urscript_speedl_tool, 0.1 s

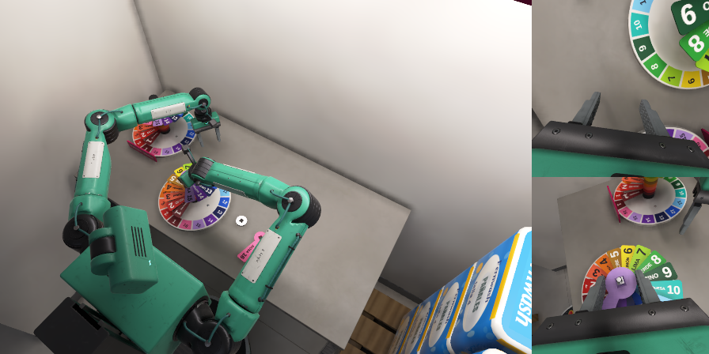R -302 1185 765, -48 77 43, 67 0 74, 48. L -244 1272 992, 9 97 -24, -92 -1 -39, 64. Base. Camera 1371, 0 84 54, 100 1 0

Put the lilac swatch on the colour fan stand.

speedl(in_tool([-0.006, -0.004, 0.005, 0.00, 0.00, 0.00]), a=5) # right
rq_move(157) # right
speedl(in_tool([0.000, 0.000, 0.000, 0.00, 0.00, 0.00]), a=5) # left
rq_move(105) # left
set_base([0.000, 0.000, 0.00])
